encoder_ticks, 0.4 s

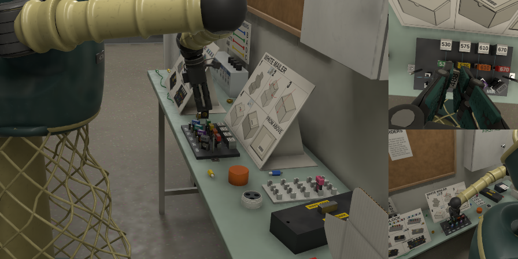R joints 100 4 71 121 75 71 108, 477 220 974, 22 8 -97, 21 -98 -4, 12. Torso joints 742. Camera 741 -1325 1532, -17 91 -38, 98 20 2
3184,2091,2860,3419,2906,2858,3276,12,742

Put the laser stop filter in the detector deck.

3179,2011,2857,3406,2901,2856,3220,0,742
